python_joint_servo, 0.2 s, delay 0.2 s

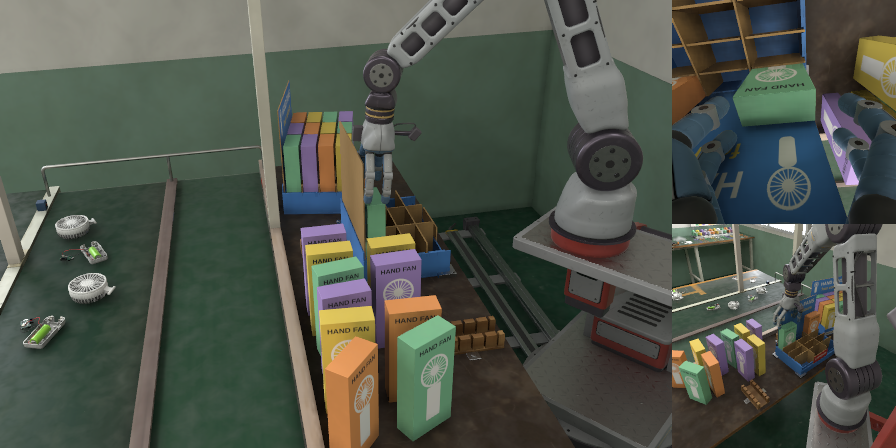R joints 54 15 120 2 40 -105, 571 -374 225, 8 -6 -100, 65 76 0, 99, tips 18 -58 146, 18 57 146, -18 58 146, -18 -57 146. Torso joints 381. Base. Camera 1546 492 834, -62 -63 -47, -70 72 -4
arm.servo_j([0.947, 0.257, 2.091, 0.042, 0.699, -1.836])
arm.gripper.move(0.099)
arm.move_thumb(0.018, -0.058, 0.146)
arm.move_index(0.018, 0.057, 0.146)
arm.move_middle(-0.018, 0.058, 0.146)
arm.move_ring(-0.018, -0.057, 0.146)
torso.move(0.381)
base.move(0.000, 0.000, 0.000)

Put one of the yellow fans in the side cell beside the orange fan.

arm.servo_j([0.853, 0.232, 2.094, 0.009, 0.736, -1.406])
arm.gripper.move(0.098)
arm.move_thumb(0.018, -0.057, 0.147)
arm.move_index(0.018, 0.057, 0.147)
arm.move_middle(-0.018, 0.057, 0.147)
